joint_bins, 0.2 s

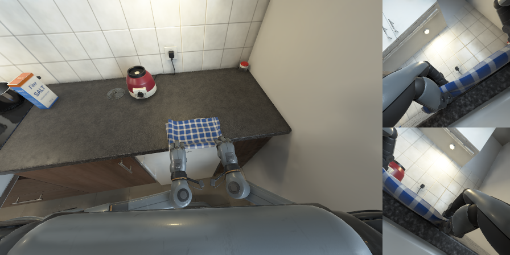R joints -13 51 -51 109 -97 -53 131, 427 -143 922, 81 10 -57, 57 5 82, 0, tips 17 36 125, 24 52 125, 6 53 126, -13 48 121. L joints 6 33 -77 101 -81 -83 111, 408 42 921, 82 9 -57, -57 -6 -82, 0, tips 18 -40 122, 24 -57 125, 6 -57 124, -13 -52 121. Torso joints 746. Base. Head -2 55. Camera 122 -3 1490, 57 -2 -82, -3 -100 0

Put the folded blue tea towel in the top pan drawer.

124 132 133 141 140 134 116 0 128 128 128 128 128 128 128 128 128 128 128 128 127 130 131 141 134 130 116 0 128 128 128 128 128 128 128 128 128 128 128 128 128 128 128 128 128 128
